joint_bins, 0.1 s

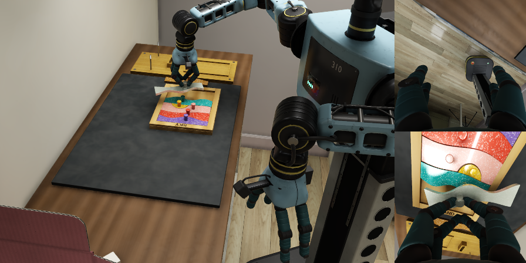R joints 76 107 -89 116 82 -80 20, 311 -512 104, -3 -11 -99, 99 -17 -1, 7, tips 19 -12 130, 19 11 131, -19 7 130, -19 -4 130. L joints -23 119 30 112 117 -84 124, 416 318 265, 0 0 -100, 0 -100 0, 112, tips 19 66 131, 19 -66 131, -19 -66 131, -19 66 131. Torso joints 741. Base. Camera 748 773 858, -29 -76 -58, -94 34 2

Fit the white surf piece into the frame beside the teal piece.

126 131 125 129 128 132 135 0 128 128 128 128 128 128 128 128 128 128 128 128 128 128 128 128 128 128 128 255 128 128 128 128 128 128 128 128 128 128 128 128 128 128 128 128
